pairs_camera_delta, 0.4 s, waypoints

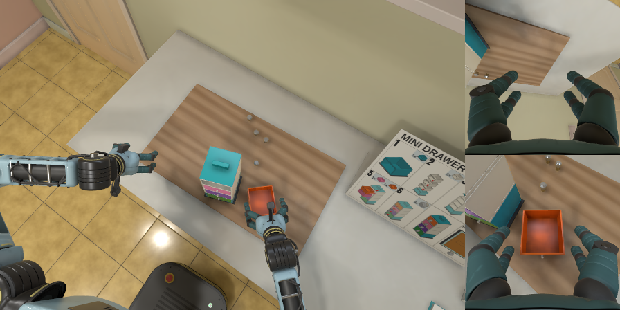R 102 169 938, -8 -37 93, 99 -11 4, 97, tips 18 -57 131, 19 56 131, -19 56 131, -19 -57 131. L -277 2 877, 15 -17 97, -96 -25 10, 73, tips 19 45 131, 19 -45 131, -19 -44 131, -19 45 131. Base. Camera 1855, 0 -36 -93

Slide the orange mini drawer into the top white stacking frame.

R: position x=+0 y=+15 z=+37 rotation rx=+0.1 ry=+0.3 rz=+0.4 grip=-10 thumb thumb_x=+0 thumb_y=+4 thumb_z=+1 index index_x=+0 index_y=-5 index_z=+0 middle middle_x=+0 middle_y=-5 middle_z=+0 ring ring_x=+0 ring_y=+4 ring_z=+1 | L: position x=+0 y=+0 z=+1 rotation rx=-0.5 ry=+0.2 rz=-0.4 grip=-1 thumb thumb_x=+0 thumb_y=+0 thumb_z=+0 index index_x=+0 index_y=+0 index_z=+0 middle middle_x=+0 middle_y=+0 middle_z=+0 ring ring_x=+0 ring_y=+0 ring_z=+0 | base forward=+0 left=+0 turn_left=+0.0
